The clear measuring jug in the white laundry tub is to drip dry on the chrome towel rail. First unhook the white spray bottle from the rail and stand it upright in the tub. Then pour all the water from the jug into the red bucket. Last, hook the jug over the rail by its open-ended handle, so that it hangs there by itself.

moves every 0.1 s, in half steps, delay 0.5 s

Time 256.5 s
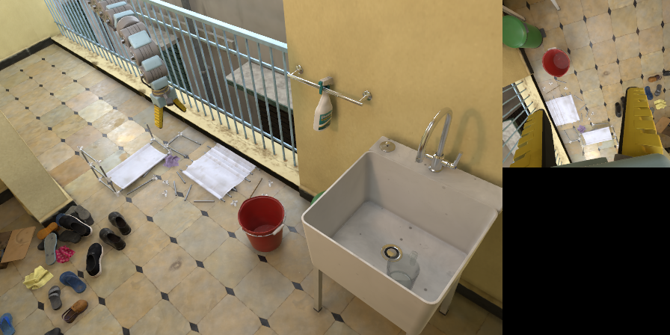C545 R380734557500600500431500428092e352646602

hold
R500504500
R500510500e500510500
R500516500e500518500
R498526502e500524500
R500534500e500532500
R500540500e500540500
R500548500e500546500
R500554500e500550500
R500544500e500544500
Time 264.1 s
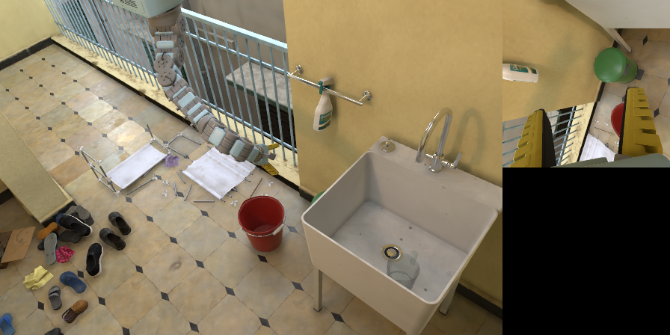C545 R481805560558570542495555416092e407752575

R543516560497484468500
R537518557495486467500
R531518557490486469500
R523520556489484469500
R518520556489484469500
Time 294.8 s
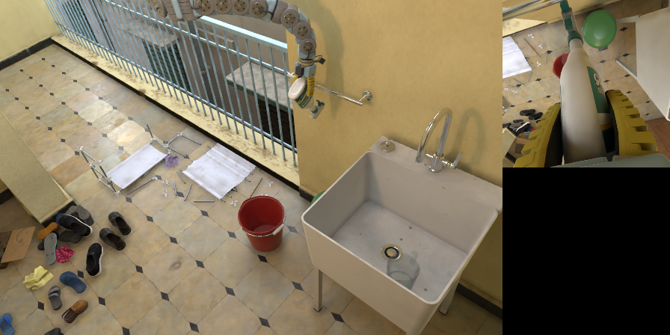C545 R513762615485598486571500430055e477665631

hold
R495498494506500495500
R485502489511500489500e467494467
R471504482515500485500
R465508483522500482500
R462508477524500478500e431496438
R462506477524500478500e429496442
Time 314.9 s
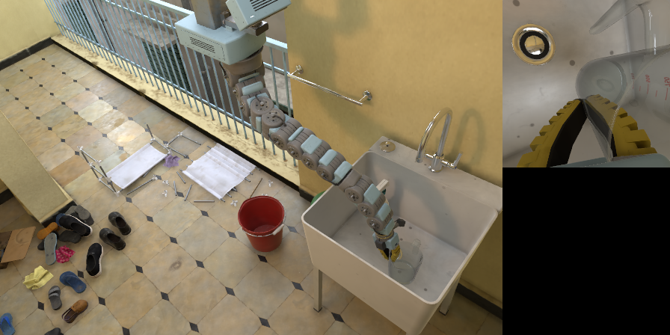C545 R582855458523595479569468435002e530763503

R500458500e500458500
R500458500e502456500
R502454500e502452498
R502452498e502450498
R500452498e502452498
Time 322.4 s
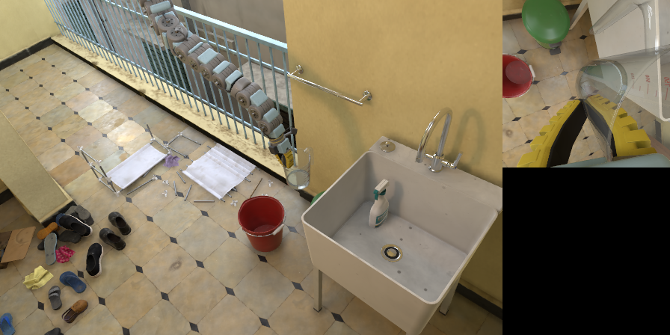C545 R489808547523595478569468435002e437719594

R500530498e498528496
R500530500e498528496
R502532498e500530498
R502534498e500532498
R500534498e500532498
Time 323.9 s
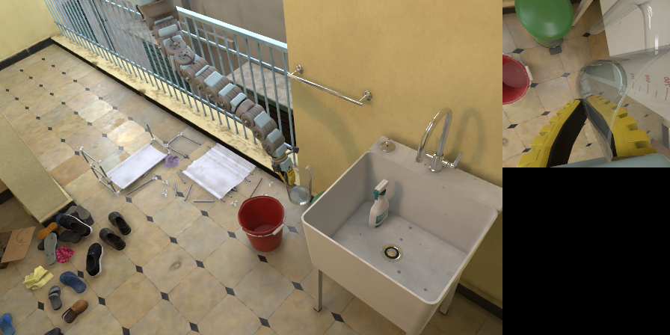C545 R490836548523595478569468435002e437746594

R502528500e500526498
R502530500e500526498
R502528500e500526496
R500528498e498528496
R502532498e500532498
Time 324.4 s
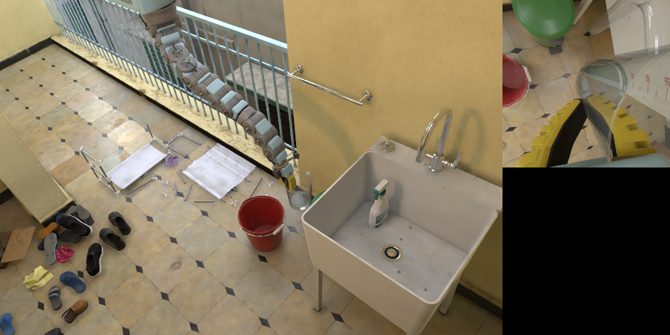C545 R489845547523595478569468435002e437756594

R502532498e500530496
R502532498e500528496
R500532498e500530496
R500530500e498530496
R500530498e498530496
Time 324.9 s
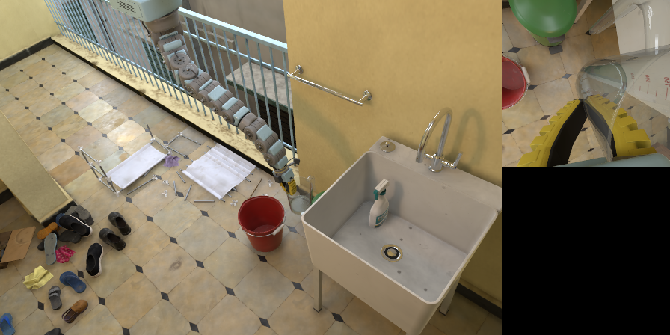C545 R490854547523595478569468435002e437764594

R502532496e500530496
R502536498e500534496
R502538500e500536498
R500536498e500534498
R502532498e500530498
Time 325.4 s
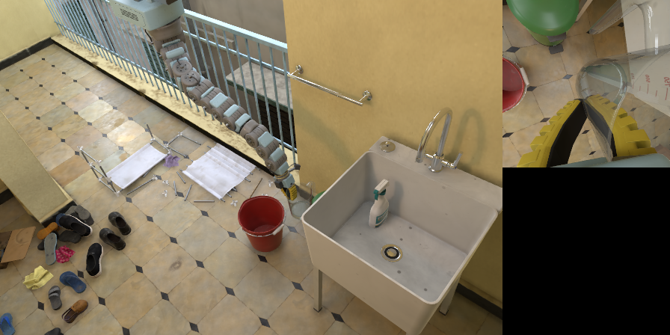C545 R489863547523595478569468435002e436774594

R502532498e500530498
R500532500e500532496
R502528500e500526496
R502530498e500528496
R502534498e500532498
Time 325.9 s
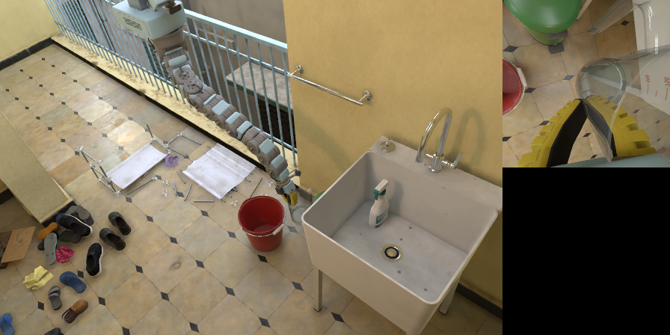C545 R490874547524595478569468435002e437784594

R500534498e500532498
R500528498e498528496
R502528498e500526496
R502528498e500524496
R502524500e501514492
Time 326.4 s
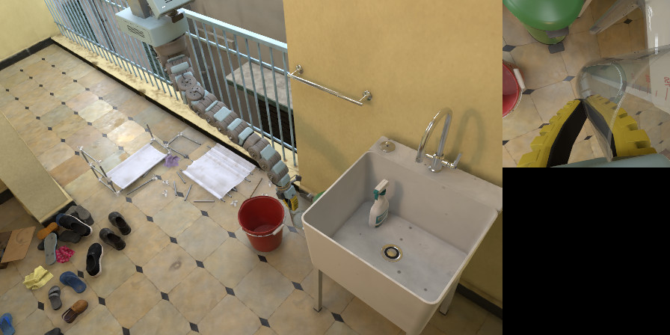C545 R490883547523595478569468435002e437794594

R500516498e501506490
R500508496e501504492
Re498506496
hold
R500500500
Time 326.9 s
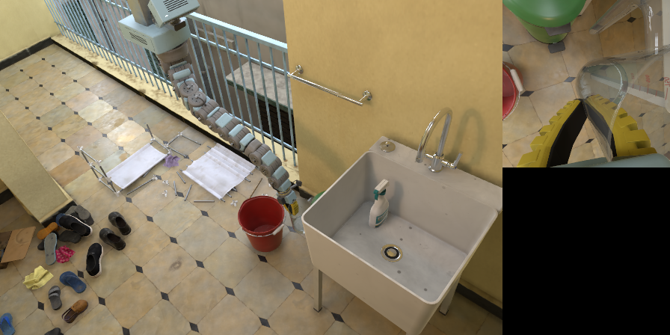C545 R490892548524595478569468435002e437801594

hold
hold
hold
R502506500e502502498
R502522498e502518498
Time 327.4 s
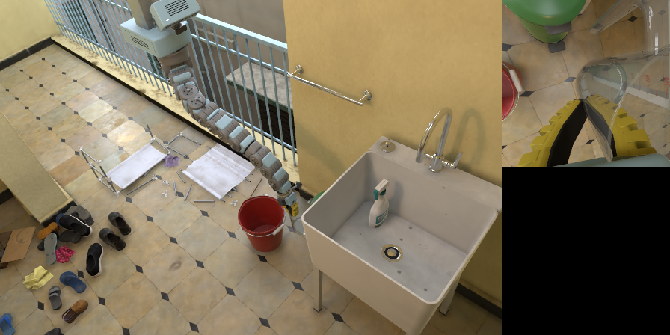C545 R490893547524595478569468435002e437802593

R500538500e500536498
R500546500e500548502
R502542498e500546502
R504534496e500532498
R502522496e501510490
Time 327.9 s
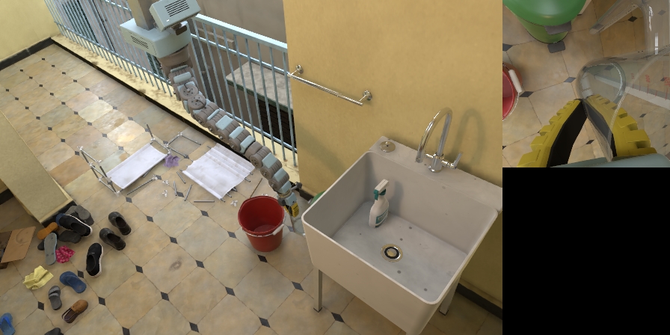C545 R490895547523595478569468435002e437805593

Re499500492
hold
R500498500
hold
hold
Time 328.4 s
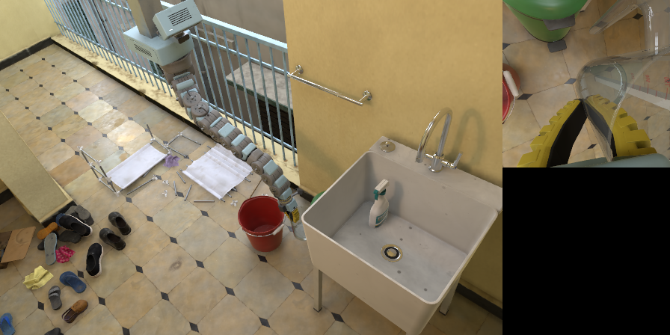C545 R490906548524595478569468435002e437816593

hold
Re494514503
Re491526509
Re493526509
Re493530513
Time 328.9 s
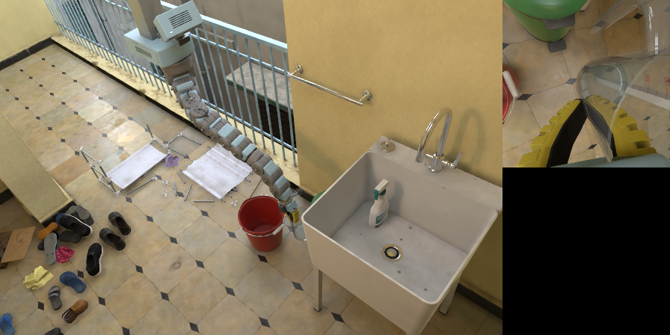C545 R490906547524595478569468435002e437815593

Re495528514
Re497526514
Re499528516
Re501526514
Re501522514
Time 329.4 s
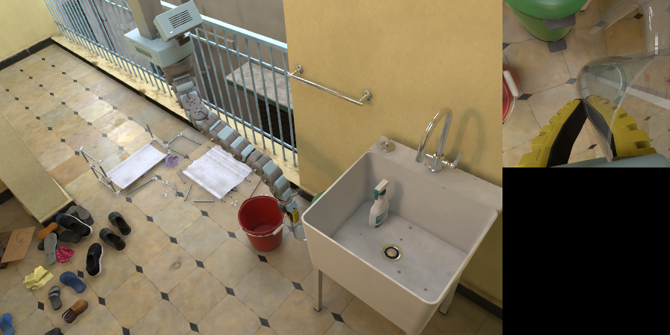C545 R489906548523595479569468435002e435821596

Re503520512
Re503518512
Re503518510
hold
Re503514508
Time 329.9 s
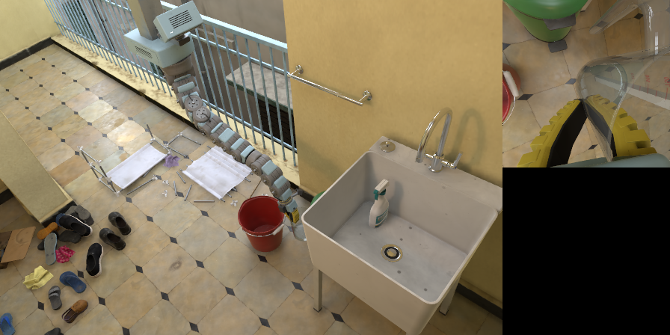C545 R489906548523595479569468435002e435826599

hold
hold
Re503510506
hold
hold
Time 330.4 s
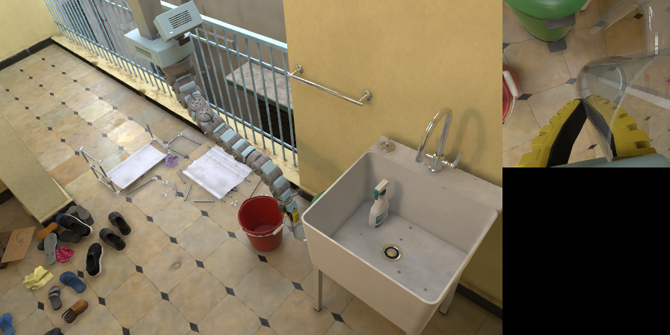C545 R489906547524595479569468435002e436829601

hold
Re505504508
hold
hold
hold
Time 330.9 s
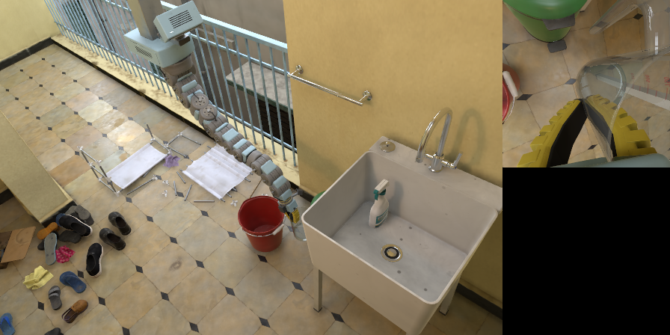C545 R490906547523595478569468435002e436830602

R497502514500506494500
R497506534503512488500
R492514551505518486500
R491516555505520482500
R493514560506522480500
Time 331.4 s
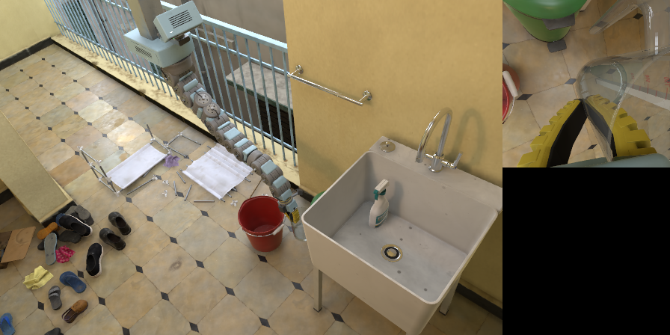C545 R489906547523595478569468435002e437830602

R490516569508526479500e445562556
R492518576510526477500e445558560
R492520576508526477500e452558570
R492520574510528477500
R494518578510528477500
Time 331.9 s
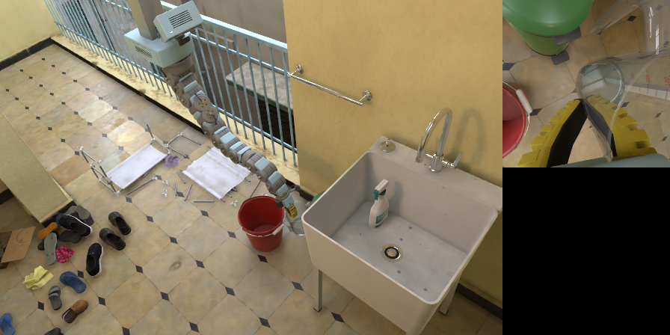C545 R487909561532592478552463423002e426847616

R492516576508528477500
R490520577508526477500
R490518575508526477500
R490518573508528477500
R490518575508528477500
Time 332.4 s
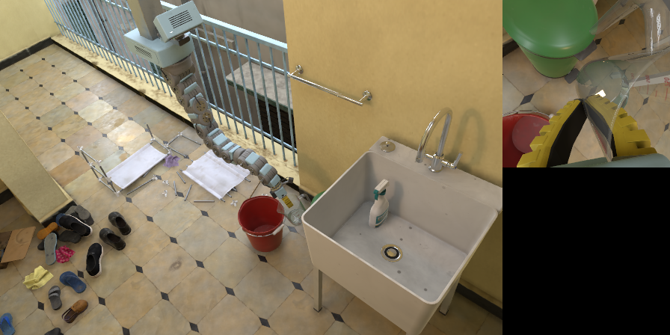C545 R485914582545585475521462410002e412862636

R492516574508526477500
R490520567508522475500
R489516555504520470500
R487514541503514468500
R488512527501508466500
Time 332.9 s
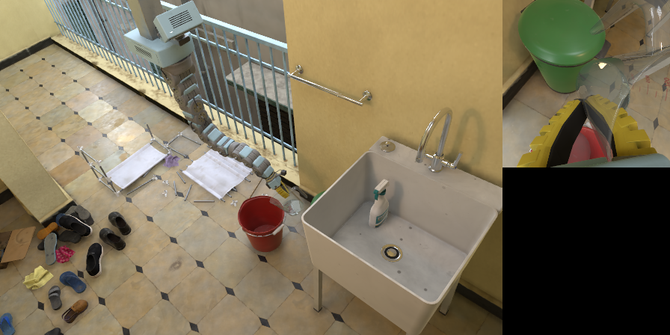C545 R482919603556576468489468406002e402871662

R487510511497504464500
R488506503495502463500
R488504499495500465500
R488506499494500469500
R488500495496500474500
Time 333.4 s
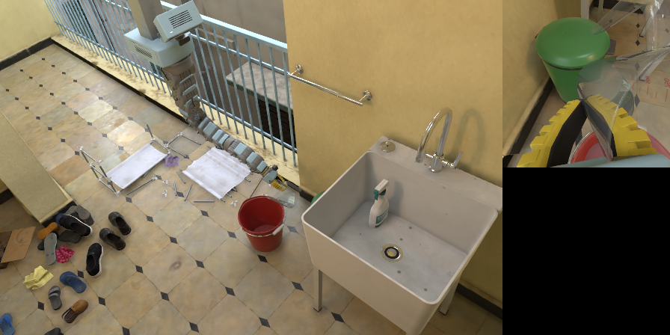C545 R478924618570561462466481408002e391877680

R492500497496500478500
R494496500496500480500
R494498502497500482500
R492496499497502482500
R494494500495502482500
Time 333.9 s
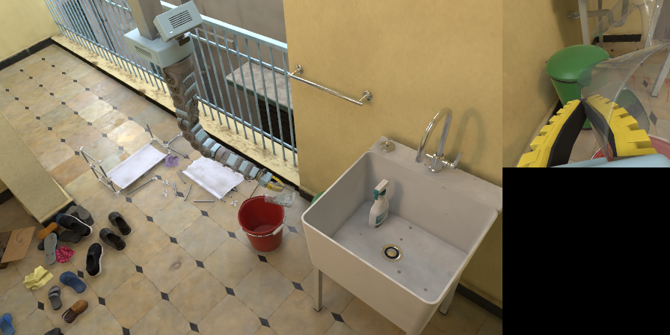C545 R475926618584535460461489409002e372884668

R494498502495500482500
R494496502496500480500
R492496499495502482500
R494494502497500482500
R494492502497500482500
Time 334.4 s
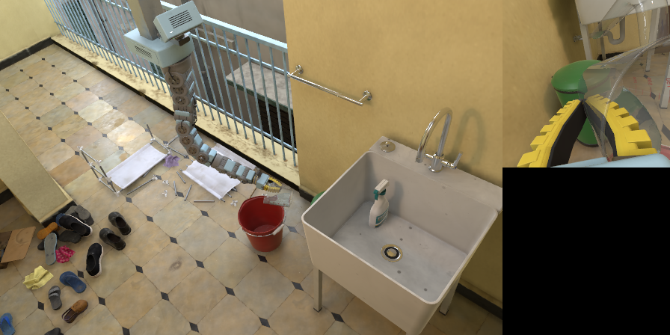C545 R472925618589518459459495409002e367885660

R492488497497502482500
R494486500497502484500
R494486500497500484500
R494484500497500484500
R492488499497500484500
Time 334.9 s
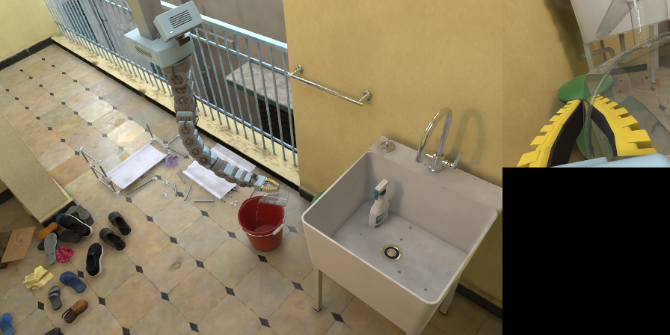C545 R469924618591500459459501409002e368887658

R490490501497500484500
R490488501497502484500
R490488501497502486500
R494488503499500488500
R496490502499500490500
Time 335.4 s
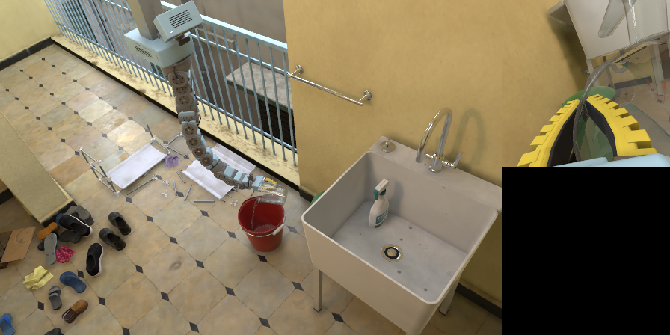C545 R467920618590485459459506409002e371889659

R494490500499500492500
R494488500499500492500
R492488499497502490500
R494488500497502490500
R496488502499500492500
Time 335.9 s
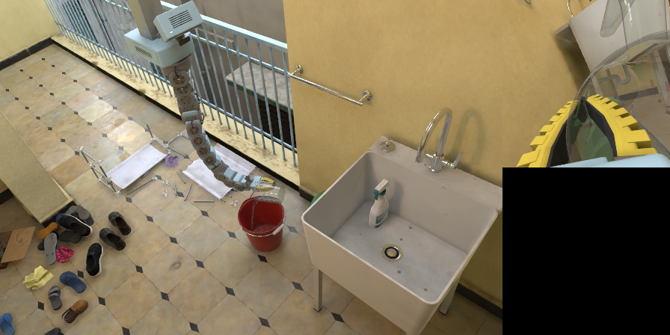C545 R464917619587473459460509409002e375890661

R494488500499500490500
R492490499499500490500
R500490502498500494500
hold
hold
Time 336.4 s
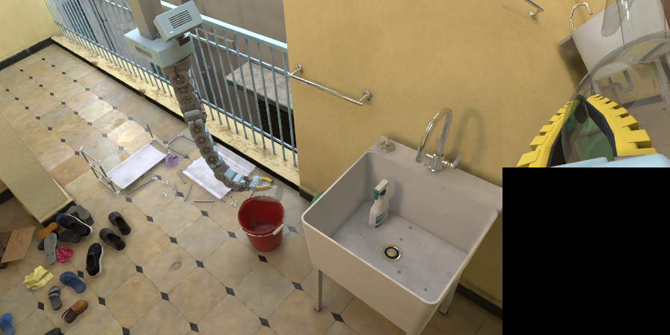C545 R462914619584465459461512409002e378890663

R500500498
hold
hold
hold
R500500498
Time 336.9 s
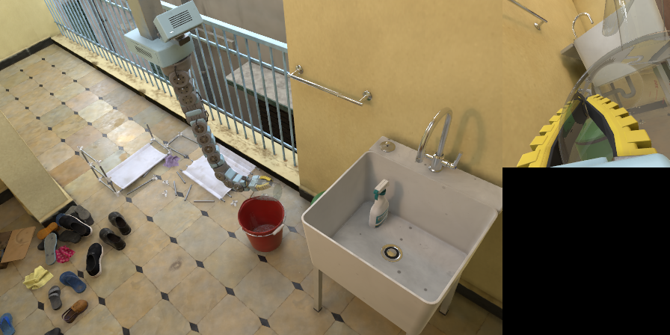C545 R461913619583461459461513409002e380891664

hold
hold
hold
hold
hold
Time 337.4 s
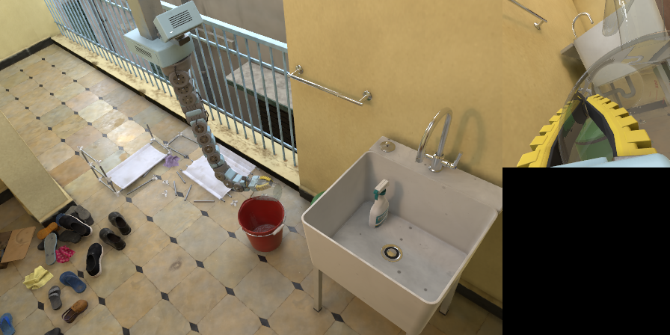C545 R461913619583461459461513409002e381891664

hold
hold
hold
hold
hold
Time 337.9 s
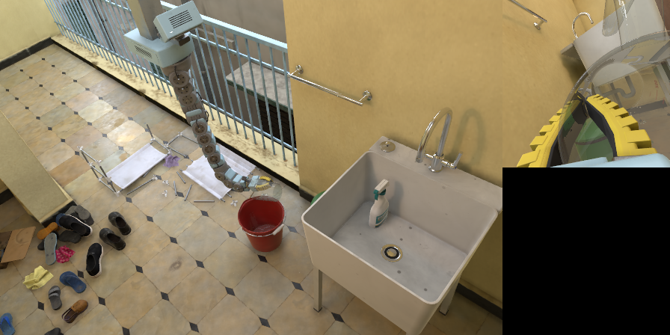C545 R461913619583461459461513409002e381891664

hold
hold
hold
hold
hold
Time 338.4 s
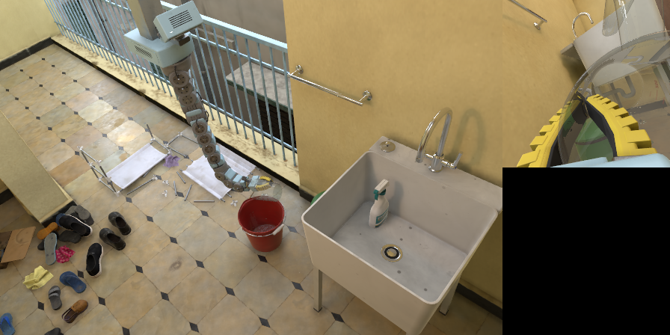C545 R461913619583461459461513409002e381891664

hold
hold
hold
hold
hold
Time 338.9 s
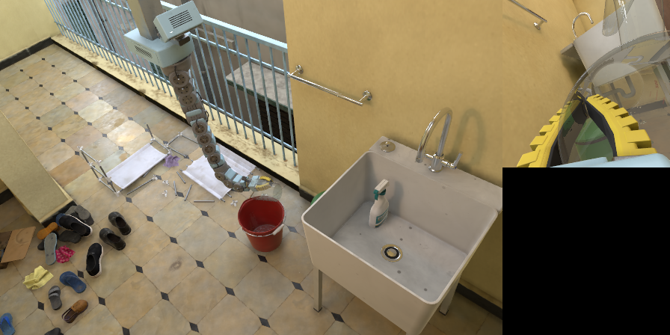C545 R461913619583461459461513409002e381891664

hold
hold
hold
hold
hold
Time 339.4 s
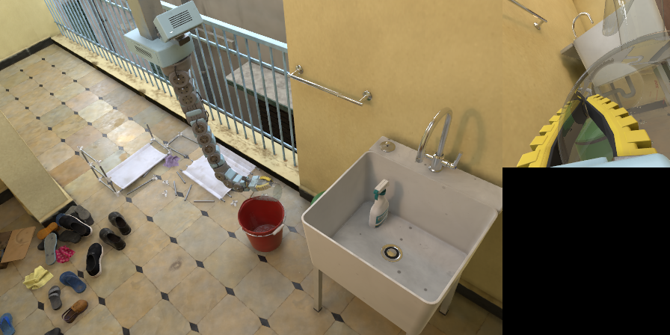C545 R461913619583461459461513409002e381891664

hold
R502500498
R506502498501500508500
R510506499501500514500e450496476
R508510497500500520500e448490470
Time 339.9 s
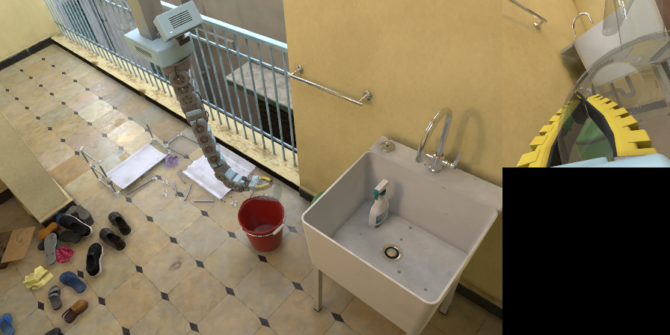C545 R461913619583461459461513409002e381891664

R516512497502500526500e450486470
R524510500504500530500
R524514500503498536500
R522514498503498538500
R522514498503498538500
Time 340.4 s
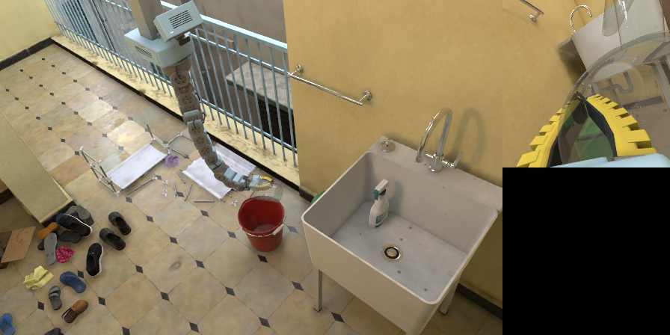C545 R463914618586470458460510409002e374890660

R522512496503496536500
R523510490503494536500
R524500476503492536500
R525486462501486534500
R524474448497482532500
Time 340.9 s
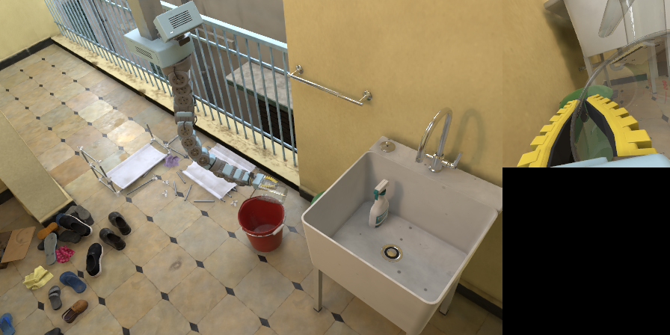C545 R469919618590501457457500410001e365885657

R518468433496478530500
R516464431496476528500e514430383
R516462429496478526500e523424394
R520460433498480522500e533436418
R522460430496480524500
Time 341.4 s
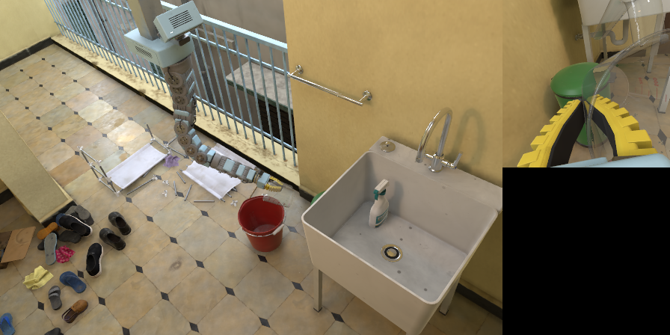C545 R476918610588531465467488406001e368879652

R520456423496478526500
R517458421496478526500
R514462429496480524500
R512470447496484520500
R509478463497490516500
